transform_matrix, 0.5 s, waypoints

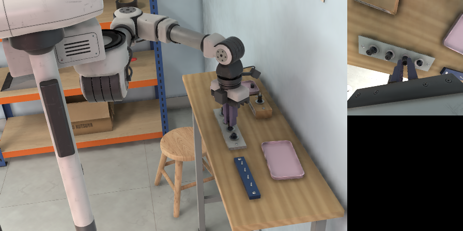R 591 35 845, 1 0 -100, 34 -94 0, 12. Base. Camera 120 -1015 1579, 23 82 -52, 95 -31 -7
matrix: 0.942 0.335 0.008 0.591 0.335 -0.942 -0.001 0.035 0.007 0.003 -1.000 0.845; gripper: 0.012
base: 0.000 0.000 0.000

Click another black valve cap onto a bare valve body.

matrix: 0.940 0.340 0.005 0.591 0.340 -0.940 0.000 0.035 0.004 0.002 -1.000 0.841; gripper: 0.026
